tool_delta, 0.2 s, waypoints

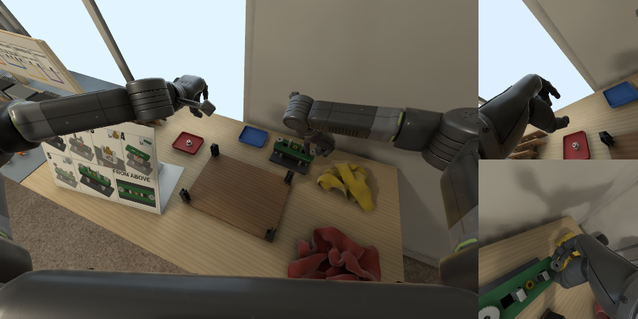R 259 527 393, 0 100 0, 100 0 7, 20, tips 14 29 124, 24 63 126, 6 65 126, -10 40 63, -21 40 56. L -111 373 449, 8 93 35, -24 36 -90, 26, tips 15 -18 125, 15 -75 126, 6 -43 74, -10 -40 66, -21 -39 60. Base. Head 2 55. Camera 625, 0 83 56, 100 0 0

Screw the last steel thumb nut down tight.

R500500500500500464503t501498500i500502500m500502500r500500500l501500500 L500500500500500500501t500500500m500500499r500500499l500500500 B500500500
